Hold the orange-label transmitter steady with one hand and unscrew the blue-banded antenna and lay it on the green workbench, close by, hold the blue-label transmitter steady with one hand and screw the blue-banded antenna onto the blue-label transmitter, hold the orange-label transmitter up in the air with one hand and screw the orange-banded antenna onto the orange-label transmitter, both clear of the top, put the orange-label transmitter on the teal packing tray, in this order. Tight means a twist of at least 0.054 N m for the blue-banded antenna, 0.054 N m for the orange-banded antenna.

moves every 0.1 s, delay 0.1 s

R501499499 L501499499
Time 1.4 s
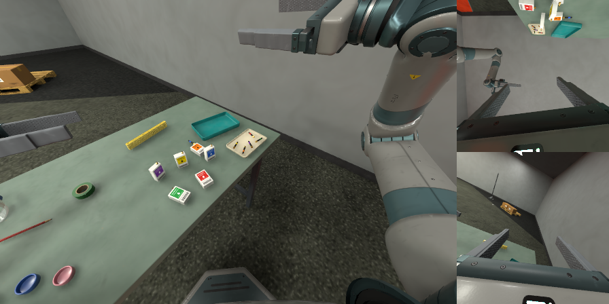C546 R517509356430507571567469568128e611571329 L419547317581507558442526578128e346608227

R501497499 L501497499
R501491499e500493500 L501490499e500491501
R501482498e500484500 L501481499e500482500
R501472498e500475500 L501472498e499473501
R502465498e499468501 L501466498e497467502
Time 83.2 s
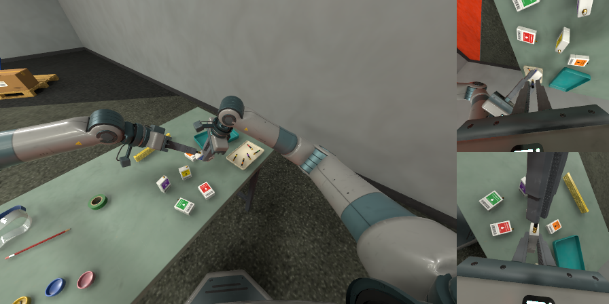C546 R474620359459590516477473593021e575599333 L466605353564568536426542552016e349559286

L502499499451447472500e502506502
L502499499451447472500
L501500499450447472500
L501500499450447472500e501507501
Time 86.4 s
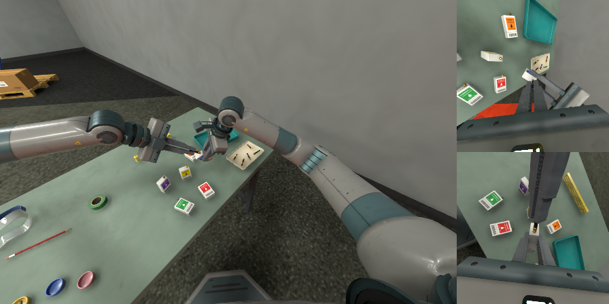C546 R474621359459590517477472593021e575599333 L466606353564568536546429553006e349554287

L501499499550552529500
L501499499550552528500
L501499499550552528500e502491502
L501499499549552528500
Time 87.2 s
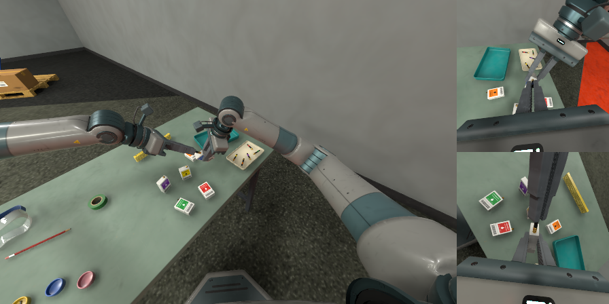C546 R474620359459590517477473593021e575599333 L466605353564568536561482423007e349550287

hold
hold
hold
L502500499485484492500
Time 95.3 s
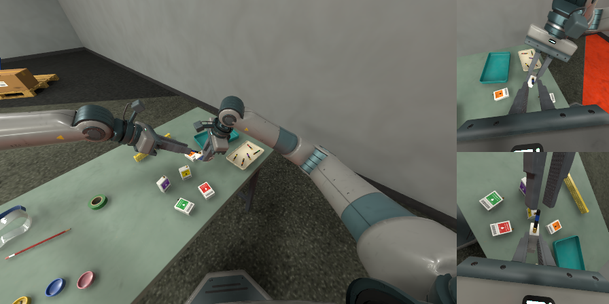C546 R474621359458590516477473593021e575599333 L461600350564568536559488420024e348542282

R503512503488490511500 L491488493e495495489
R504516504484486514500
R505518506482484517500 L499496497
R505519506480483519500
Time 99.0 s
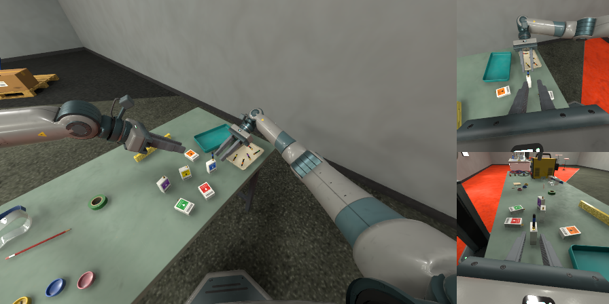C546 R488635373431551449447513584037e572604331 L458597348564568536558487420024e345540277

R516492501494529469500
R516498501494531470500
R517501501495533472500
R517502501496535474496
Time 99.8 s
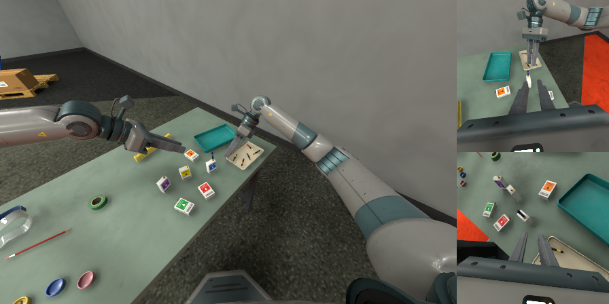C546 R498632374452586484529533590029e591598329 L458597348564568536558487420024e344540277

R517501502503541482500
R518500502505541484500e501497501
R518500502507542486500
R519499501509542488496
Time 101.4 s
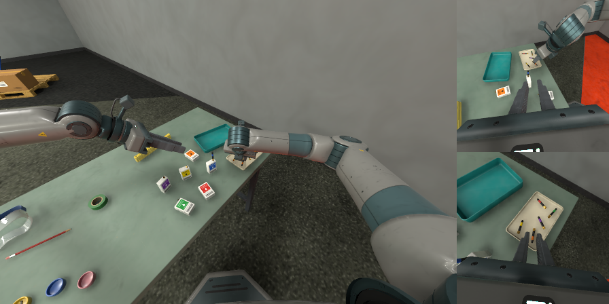C546 R517641377514587548596500472019e592589333 L458597349564568536558487420024e345540277

hold
hold
hold
R502501501500501500503e499496502
R503504503500501500505e500495502
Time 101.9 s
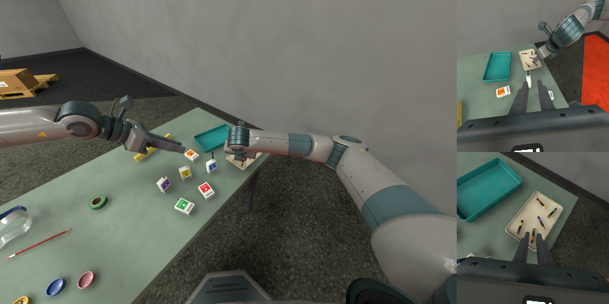C546 R517641377514587547596500472019e592589333 L458597349564568536558487420024e345540277

R505509507500502500500e500497501
R506515510
R506519512500502500500
R506520512
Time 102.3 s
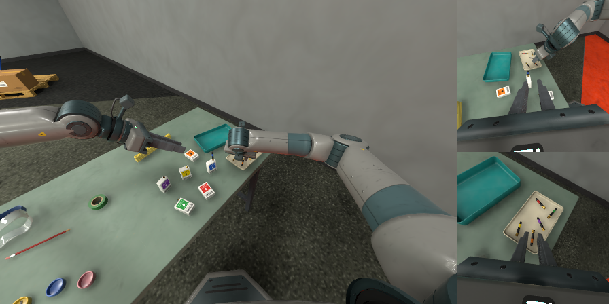C546 R519645379515587547595500470024e592588333 L458597349564568536558488420024e345540277

R505516510
R504512507
R503508504
hold
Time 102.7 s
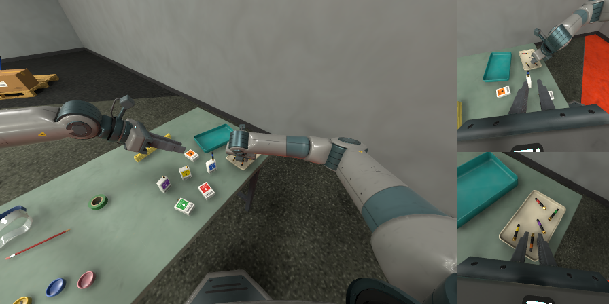C546 R520650382515587547595500469024e592590332 L458597349564568536558487420024e345540277

R501502500
hold
hold
R500499500501500500476
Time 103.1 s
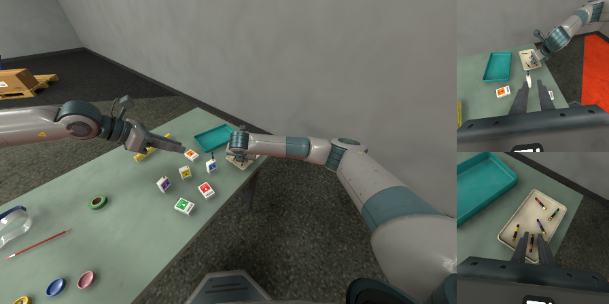C546 R520651383515587547595500469024e592590332 L458597349564568536558487420024e345540277

hold
R501499499
hold
hold
hold
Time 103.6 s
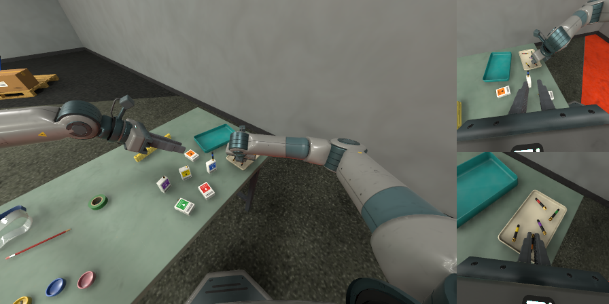C546 R520651383516587548595500469007e592591332 L458597349564568536558487420024e345540277

R501496499
R500491499 L502499499
R500480499499502502500 L506497501498497498500
R499469498499504504500 L512495504494494495500
R497458496498509508500 L524493511488487489500
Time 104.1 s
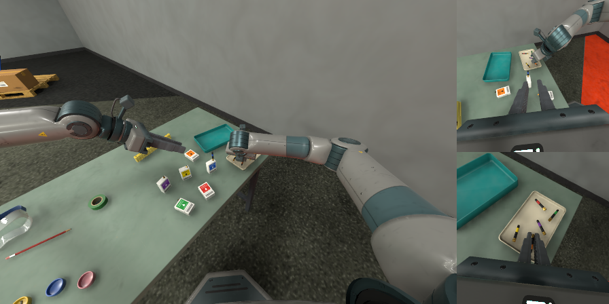C546 R520649383515587547595500469007e592590332 L458597349564568536559487420024e345540277

R494452494496514513500 L536492517482480484500
R490451491493522519500e499486505 L548493522475473478500
R487454489491528523500e501479506 L555495525471470475497e529520546
R485458487488533525500e500481506 L558499526469468473500e531533548
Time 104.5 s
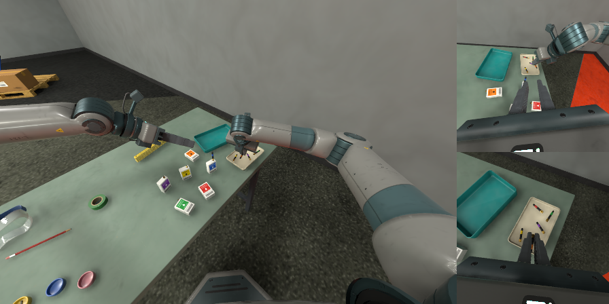C546 R518635382510590542589510456007e593585334 L467595354567565537569465437024e350540286

R483460486487536527500e502476506 L557504527469469472500e532541547
R483463485485536525500e502481504 L553514525471472474500e532544541
R485466487486534522500e501487503 L547524522476477477500
R488474489487527517500 L539530518482484483500
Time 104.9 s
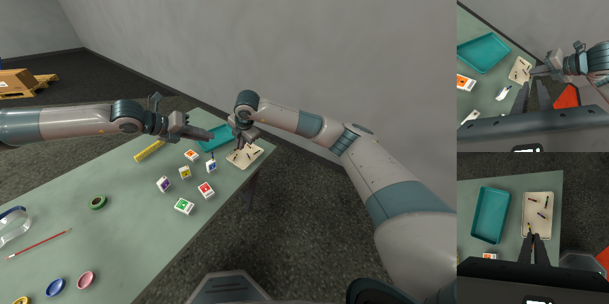C546 R512622378497596529561524425007e593578335 L485596362572558539568430479021e360550300

R491481492491519512500 L531532514488489489500
R495489495494511507500 L523525511494494494500
L516516507
L509508504
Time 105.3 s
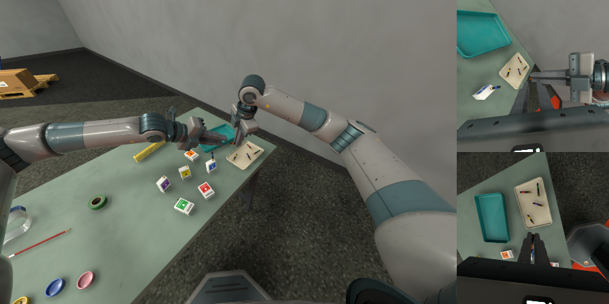C546 R509615375488597519537522410007e593577335 L496606367574554540558419501021e368563308

R500498498
hold
hold
hold
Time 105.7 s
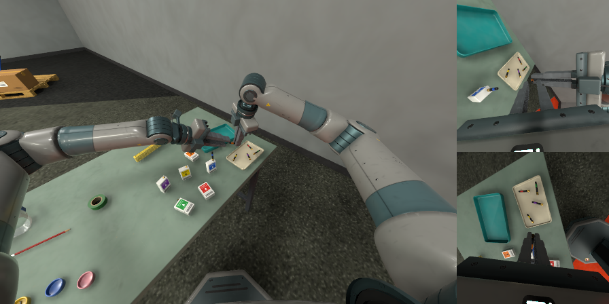C546 R509615375487597518535522409007e593577335 L498608369574553541557418502021e369566309

L502500500500500499500
L503502501
L507506503500501498500
L509508504500501498500
L511509505500501498500
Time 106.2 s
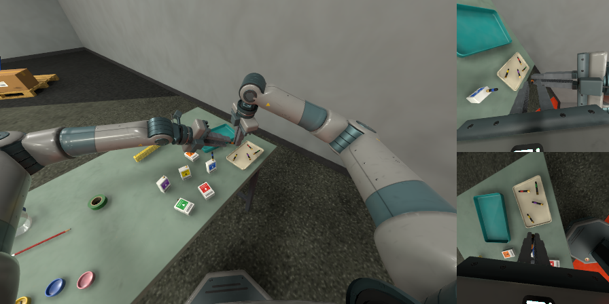C546 R509615375487597518535522409007e593577336 L499608369575552541557418502021e370567309

L512508504
L509506503501501499500
L506503502
hold
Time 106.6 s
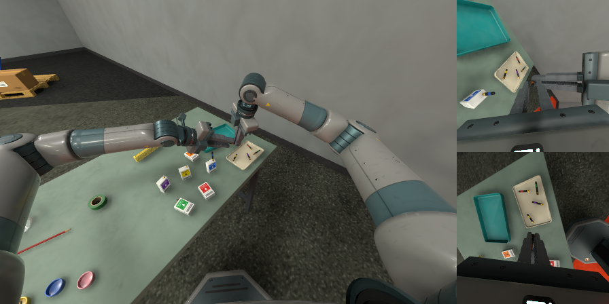C546 R509615375487598518535522409007e593577335 L502611371576551540555417501021e373569311

hold
L501500499
L501500499500500500479
hold
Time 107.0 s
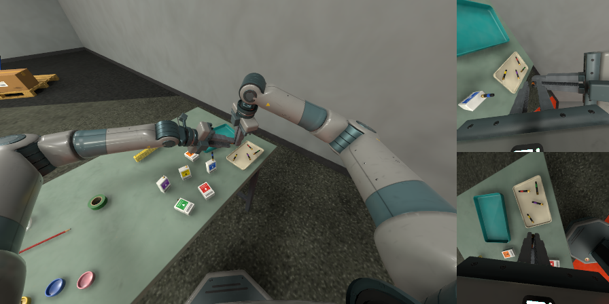C546 R509615375487597518535522409007e593577335 L503612372577551540555416501021e373570311

hold
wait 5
R500499499501500500517
hold
hold
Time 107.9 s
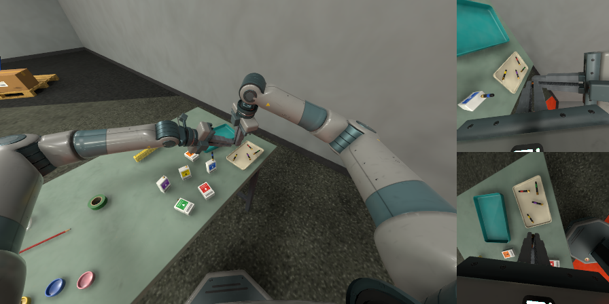C546 R509615375487597518535522409016e593577335 L503612372577550540555416501006e373570311

hold
L500498498
L498497497
L493493495498499499500
L488489493496498498500
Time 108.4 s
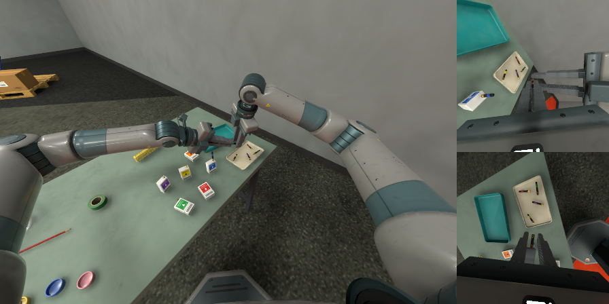C546 R509615375487597519535522409024e593577335 L503612372577551540555416501006e373570311

L482482493490495495500e486481491
L477475493481491492500e482477488
L473470494471487487500e480476485
L471470496462483484500e480479484
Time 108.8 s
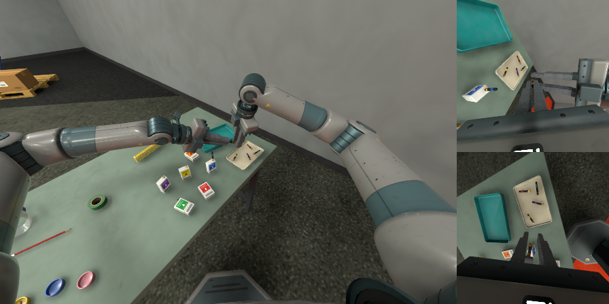C546 R509615375487597519535522409024e593577335 L498607370577551539551415512006e369566308

L470473497457480482500
L470479498454478481500
R501498499 L470486498452477482500
R501495498 L469491498451477482500
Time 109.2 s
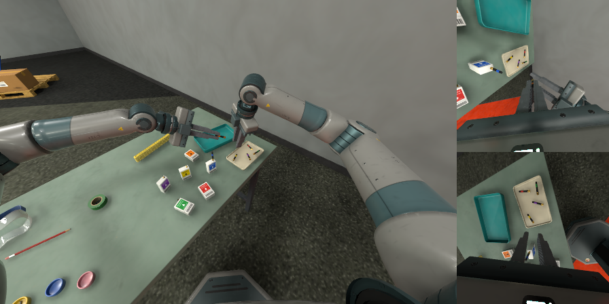C546 R509615375487597519535522409024e593577335 L488599369579552532528423557006e362560303

R500492498500499500500 L470494498451477483500
R498489497501496500500 L469496498450477485500e489498488
R492491498502489500508 L469496498450477486500
R483496500505479499500 L469496498450476487500
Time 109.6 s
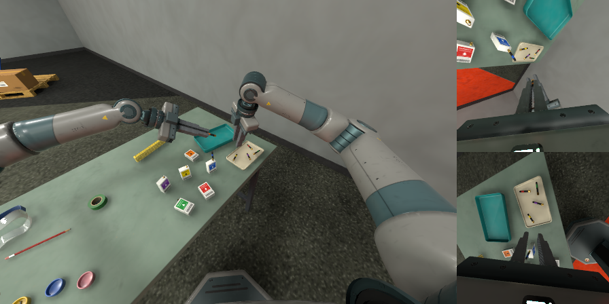C546 R509613374487597519536522409024e593576336 L478597369582553524497463593006e358560298

R473505504508469498510 L469495499450476488500
R463514507511459497500 L469496499449476490500
R456521508513453496506 L469496499449477491500
R453525509515449496500 L469496499449477492500e498488498
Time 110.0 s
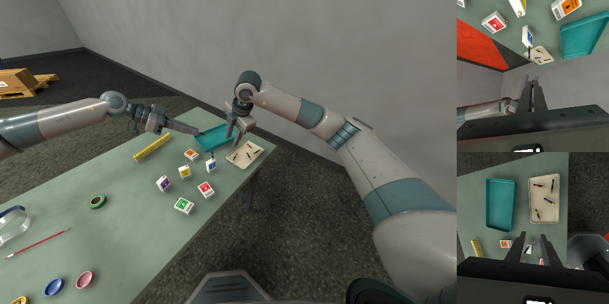C546 R501613376483596521561527426039e590575337 L467595369583553516470519593006e355557294

R452526509517448495507 L469496499449477493500
R452526509518448495500 L469496498448476494500
R451526510520448494506 L469496498448476496500
R451526510521449494500 L469496498448477497500
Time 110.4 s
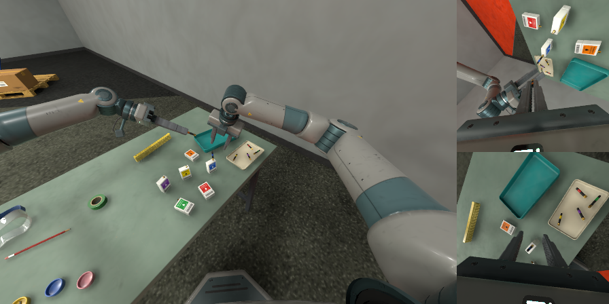C546 R486622379475594525592531475052e582578338 L457595369585552507453567557006e353554293

R451526510522449493507 L469496499448477498500
R452526510523450493500e474504503 L469497499448477499500e504485506
R453525509523452493504 L469496499448477501500
R457522509522456493500 L469496499448477502500
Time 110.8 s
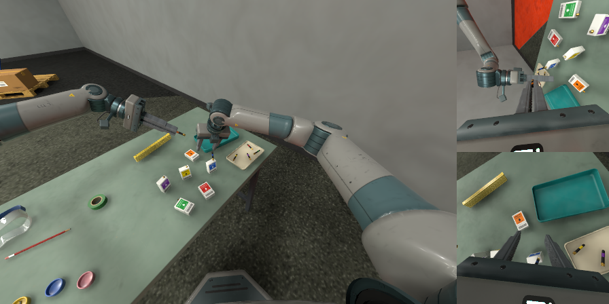C546 R470631382467590530591522535065e574580339 L447594369586552499448586498006e353550292

R465518507519464494500 L469496498448477503500
R474513505515474495500 L469496498448477504500
R485508503510484497500 L471496499450479505500
R492503501 L473496499453481505500
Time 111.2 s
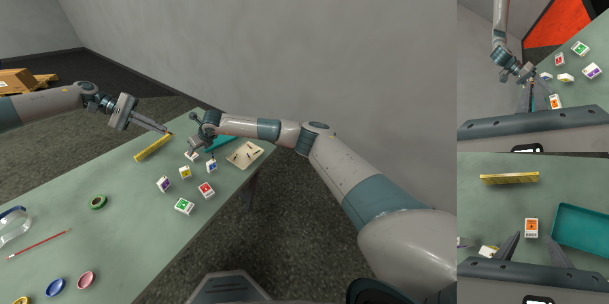C546 R458638385460586533569504572069e567581340 L437594369586551491455566440006e355546294

R498501500502496500500 L478496499461484505500e512490513
L484497498472488504500
L491497498482493503500
hold
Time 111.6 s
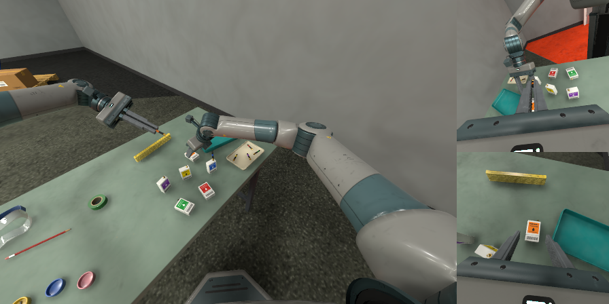C546 R456639386459585533563500577069e566581340 L429593369585550485467529410006e357543296

L499498499496498501500
hold
L501499499
hold
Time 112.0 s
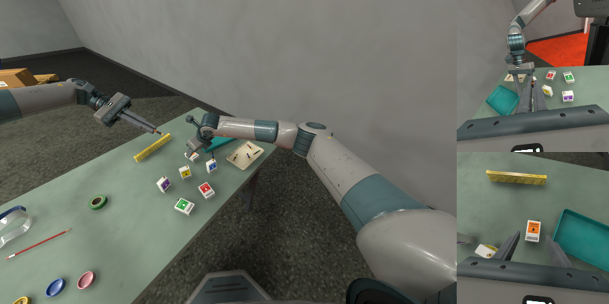C546 R456639386459585533563500578069e566581340 L427593369585550483470521407006e358542297

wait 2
R500501500
R498504501
R495511503
R492517506
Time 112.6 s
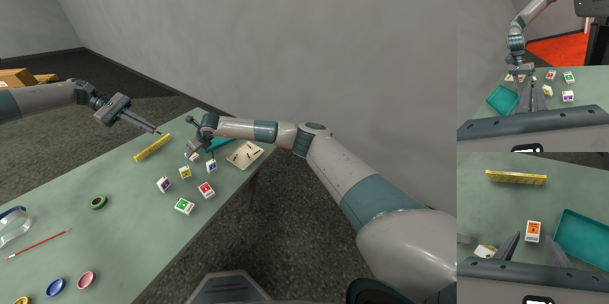C546 R455640386459585533563500577069e566581340 L427593369585550484470521407006e358542297

R489522508
R488524509
R489522508
R492518507501501500500
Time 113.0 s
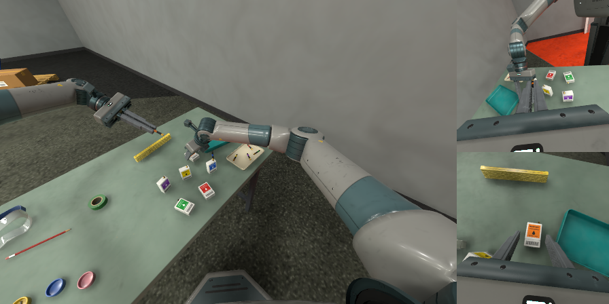C546 R452647389459585533563501577069e561585339 L427593369585550484470521407006e358542297

R495512504
R497507502
hold
hold
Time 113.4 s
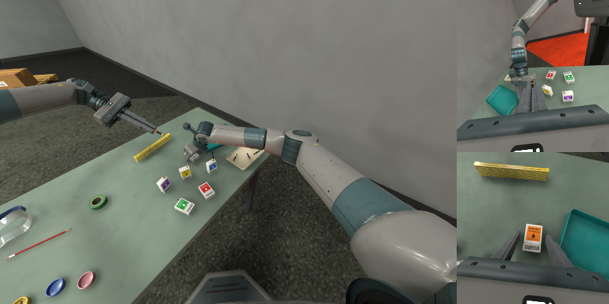C546 R450651391459585534564500577069e558587338 L427593369585550484470521407006e358542297

hold
R501499499500500500460
R501499499500500500460
R501499499500500500460
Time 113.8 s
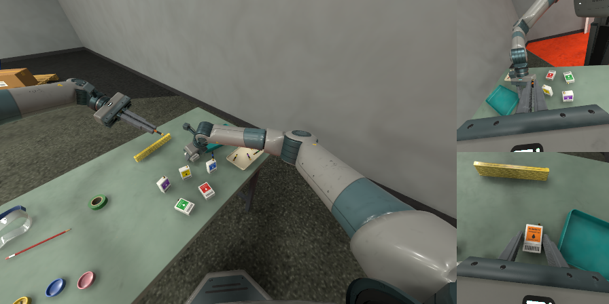C546 R450652391459585534564500577044e557588338 L427593369585550484470521407006e358542297

R501498499500500500490
R501498499500500500490
R501499499500500500490
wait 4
R501496499 L503499499497498501500
R502492498 L504501499492495502500
R502483496501499501500 L508503499482490503500
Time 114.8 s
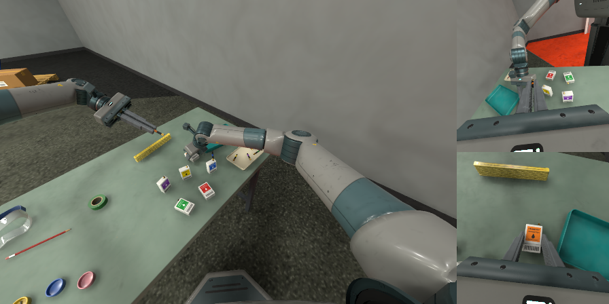C546 R450651391459585534564500577044e557587338 L428593369585550484471519406006e358542297

R504475493502497503500 L512505499473485505500
R507467486505493506500 L516507499465479507500
R512461478509489509500 L518508499459476509500
R516457468513485512500e556498496 L519509499455473509500
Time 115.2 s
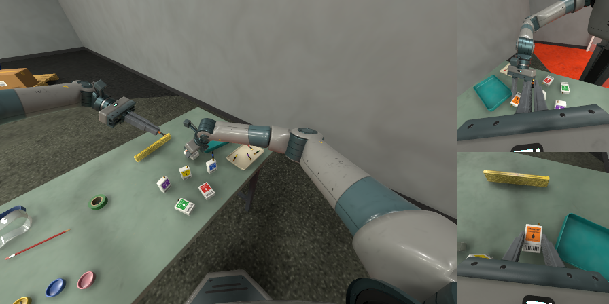C546 R451644388455582535560500580044e561585339 L431595369585550483487489401006e360540298

R519454461517482515500e565503490 L520509499453472509500e511497511
R521453455519481517500e569508484 L520510500452472509500e510503509
R522453453520481518500 L520510500453473509500e510504511
R521456454520482517500 L520511499458475508500
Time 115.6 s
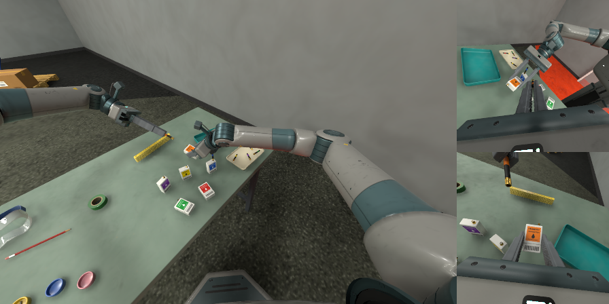C546 R456630377436567539546492589044e580586337 L437598370585550483519442421006e362538300

R519460459519484515500 L521511498464479507500
R515469468515488512500 L522511497474484505500
R511478477510492508500 L521511496483490503500
R507486487506495505500 L517509497491494502500
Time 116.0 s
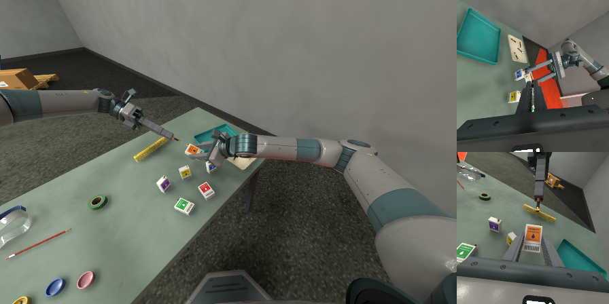C546 R462618365421548538533480592044e598590330 L443602369585550483538420454006e364538303

R503493493 L512506497
hold
hold
hold
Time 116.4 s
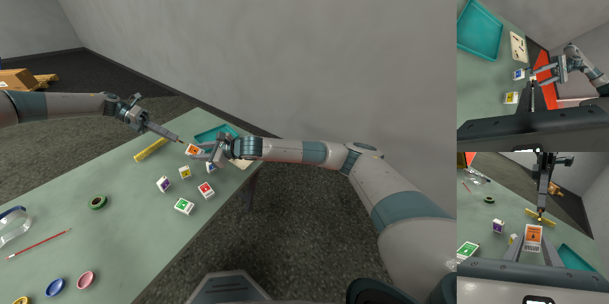C546 R463616363419544538531478593044e602591327 L447604369585550484541418460006e365538304

L501499499
hold
R501499499
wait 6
L502499498
L503499498
L504499497500499501500
L504499497
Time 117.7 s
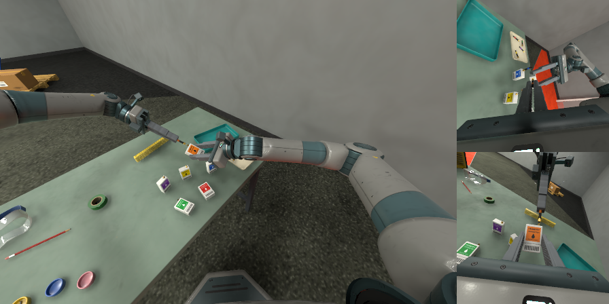C546 R463616363419544538531478593044e602591327 L447605369585550484541418460006e365537304

L504500497
L505500498
L505501498
hold
